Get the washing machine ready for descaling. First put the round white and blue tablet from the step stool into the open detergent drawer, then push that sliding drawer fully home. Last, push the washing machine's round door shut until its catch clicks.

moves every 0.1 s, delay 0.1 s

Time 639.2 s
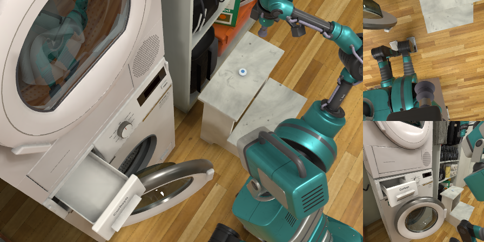C567 R555726416500600500557500582040e613716391

hold
R501506503
R502516507e508511515
R503528513e513517522
R503538518501500500500e516519521
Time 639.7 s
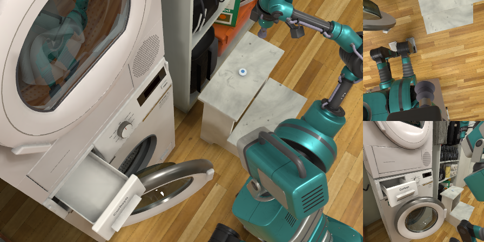C567 R556731418500600500557500582040e615718394

R504544520
R505548522501501500500
R505549523e515521516
R505549522e513521515
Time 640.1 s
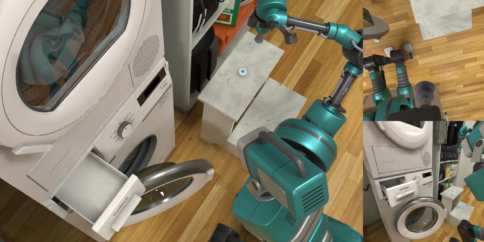C567 R558751428500600501558499582040e622728404

R505548522
R505549523501500501500
R505549523
R505548522501501500500
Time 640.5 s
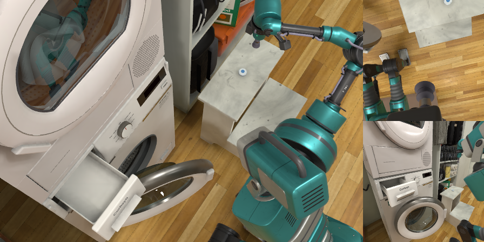C567 R560773438499600502558499582040e627738411

R505548522
R505548522502501500500
R505548522
R505548523e503532512
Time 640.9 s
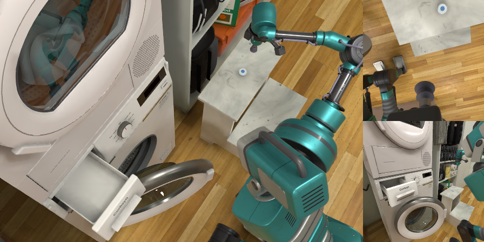C567 R562795447499600503559498581040e630751418

R505549523501500500500
R505549522
R505548522
R504549522502501500500
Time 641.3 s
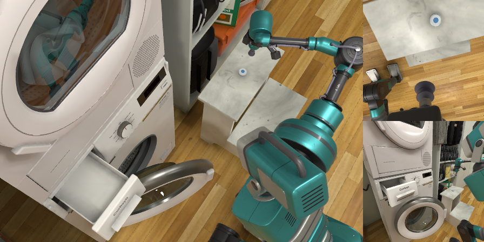C567 R564816457499600504559498581040e630764423

R504549521
R504547519
R503545517e499562500
R502544513501501500500e495548498
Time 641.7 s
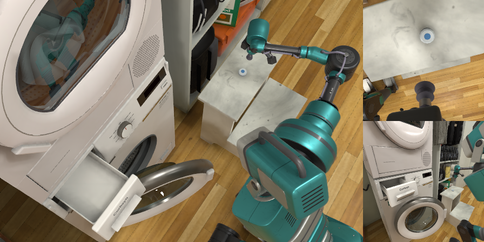C567 R566838466499600505559497580040e629782426

R500541510e493537497
R501541507
R500535505501500500500
R499526503
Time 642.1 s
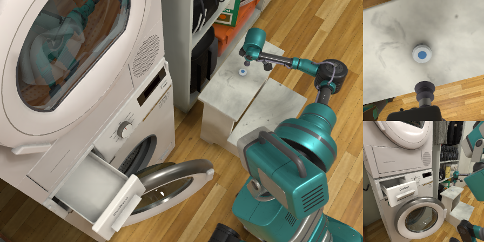C567 R567856470499600506560496580040e626801425

R500515502
R500505501
hold
R500500499
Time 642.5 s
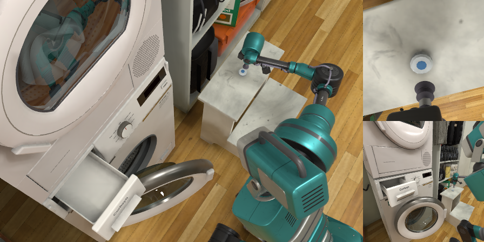C567 R567861471499600506560496580040e624806424

hold
R500500500500500500460
R499506501
R498516501
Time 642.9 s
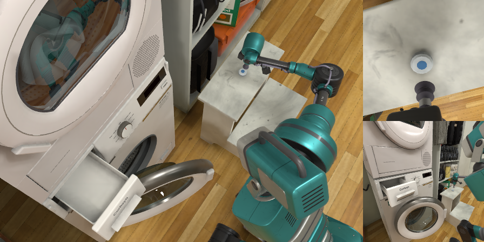C567 R566862471499600507560495580040e625806424

R497521501
R497521502
R498518501
R499513501
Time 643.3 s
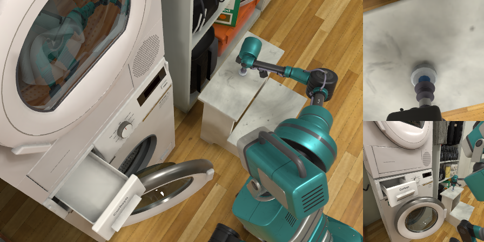C567 R565871471499600506560496580000e622811423

R500508500
R500504500
hold
hold
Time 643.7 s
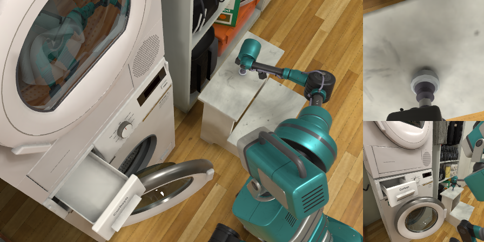C567 R565873472499600507560495580000e620814422

R500492498
R499480497
R496468494
R492463489
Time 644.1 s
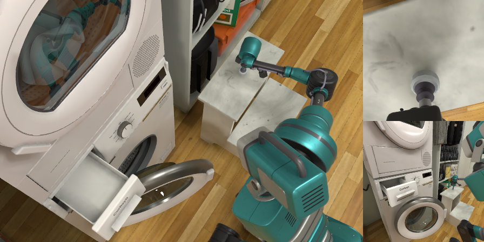C567 R565867471499600507560495580000e622811423

R487464482498502502500
R481468477496505504500
R475473471495506505500
R470475466495506506500
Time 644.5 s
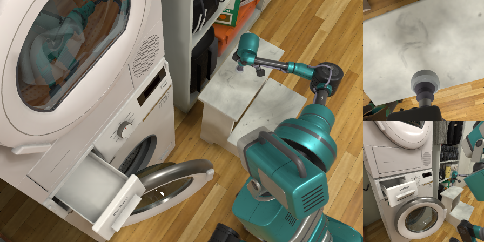C567 R558852462495600504564500577000e624805424

R468476464495506506500
R468478464494506506500
R468478463494506506500
R469478463495506506500
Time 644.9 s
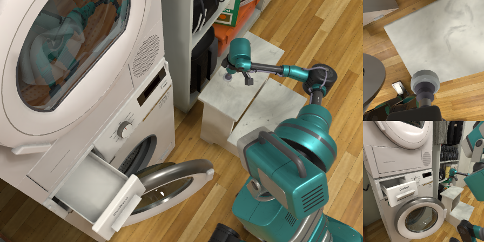C567 R544842446486599497570512570000e619808425

R469478464495506505500
R468478464495505505500e475506505
R468477464495505506500e474500506
R468477464495506506500e473498506
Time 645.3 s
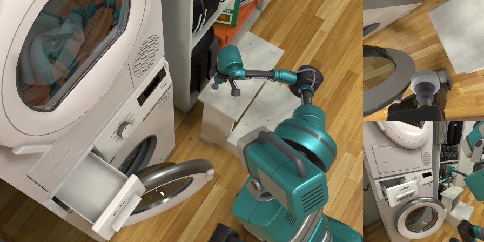C567 R530832430478597492574522563000e609813426

R468478464494506506500e470499505
R469478464494506506500e469497504
R469477464495505505500e465495503
R468477463496504504500e462492502
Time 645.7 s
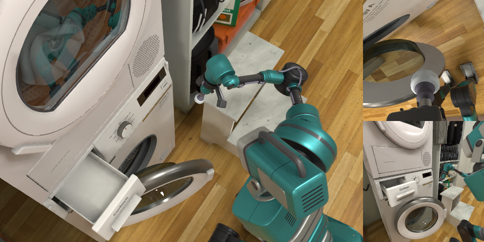C567 R516821414469594487577533554000e596812429

R468478463497504504500e460491500
R469478464497504504500e458492497
R469478464497503503500e459487497
R468477464497503503500e458485493
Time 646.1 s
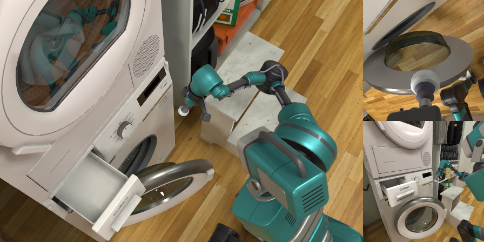C567 R502812398463592484579539548000e578809429

R468477464497504504500e457489488
R468478464497504504500
R469478464497503503500e460483485
R469477463497503503500e464476485
